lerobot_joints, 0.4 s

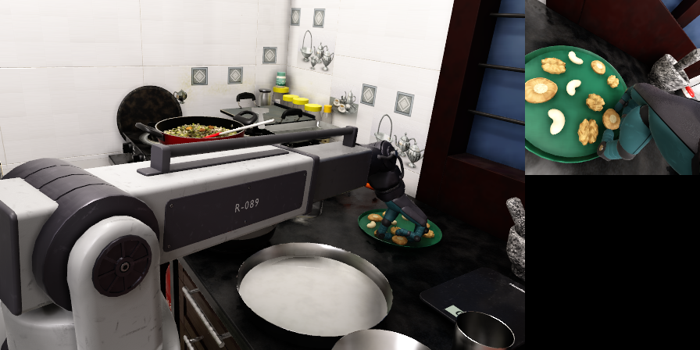R joints -18 84 181 -25 -65 55, 758 176 834, -10 4 -99, 87 -49 -10, 20, tips 17 21 105, 17 75 105, 6 36 87, -8 31 78, -18 33 70. Torso joints 614. Base. Camera 18 -405 1319, 48 80 -35, 86 -50 5
{"j1.pos": -18.5, "j2.pos": 84.0, "j3.pos": 180.8, "j4.pos": -25.5, "j5.pos": -64.7, "j6.pos": 54.7, "grip.pos": 21, "thumb_x.pos": 16.7, "thumb_y.pos": 20.7, "thumb_z.pos": 105.0, "index_x.pos": 16.8, "index_y.pos": 75.1, "index_z.pos": 105.3, "middle_x.pos": 6.0, "middle_y.pos": 36.2, "middle_z.pos": 86.7, "ring_x.pos": -8.5, "ring_y.pos": 31.3, "ring_z.pos": 78.1, "little_x.pos": -18.5, "little_y.pos": 32.6, "little_z.pos": 69.9, "t1.pos": 614.4, "forward.pos": 0.0, "left.pos": 0.0, "turn_left.pos": 0.0}

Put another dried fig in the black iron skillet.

{"j1.pos": -18.5, "j2.pos": 84.0, "j3.pos": 180.4, "j4.pos": -25.5, "j5.pos": -64.7, "j6.pos": 54.7, "grip.pos": 13, "thumb_x.pos": 16.7, "thumb_y.pos": 25.7, "thumb_z.pos": 104.0, "index_x.pos": 17.3, "index_y.pos": 69.1, "index_z.pos": 105.3, "middle_x.pos": 5.9, "middle_y.pos": 36.2, "middle_z.pos": 86.8, "ring_x.pos": -8.4, "ring_y.pos": 31.0, "ring_z.pos": 77.4, "little_x.pos": -18.3, "little_y.pos": 32.7, "little_z.pos": 70.3, "t1.pos": 614.4, "forward.pos": 0.0, "left.pos": -0.1, "turn_left.pos": 0.0}
